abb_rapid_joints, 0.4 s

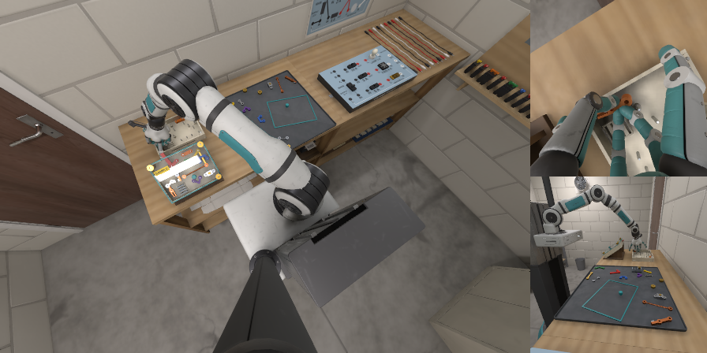R joints -26 58 76 31 30 86, 683 372 44, 18 37 -91, 13 -93 -35, 6, tips 0 -11 146, 89 -29 145, 5 8 145, -7 10 146, -89 -29 145. Torso joints 765. Base. Camera -9 160 824, 31 -19 -93, -51 -86 0
MoveAbsJ [-25.7,58.0,75.8,30.9,30.1,85.6], vmax, fine, tool0;
g_MoveTo 6.3;
Set_thumb [0.0,-11.4,146.3];
Set_index [89.5,-29.4,144.6];
Set_middle [5.0,8.2,144.8];
Set_ring [-7.3,10.1,146.5];
Set_little [-88.9,-28.8,145.4];
Set_torso [764.6];
Set_base [0.0,0.0,0.0];

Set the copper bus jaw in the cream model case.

MoveAbsJ [-25.6,58.6,75.6,31.3,29.9,85.0], vmax, fine, tool0;
g_MoveTo 0.0;
Set_thumb [0.0,5.2,136.4];
Set_index [89.2,-29.3,144.7];
Set_middle [0.0,-6.8,134.8];
Set_ring [-3.7,-1.9,139.8];
Set_little [-88.8,-28.8,145.5];
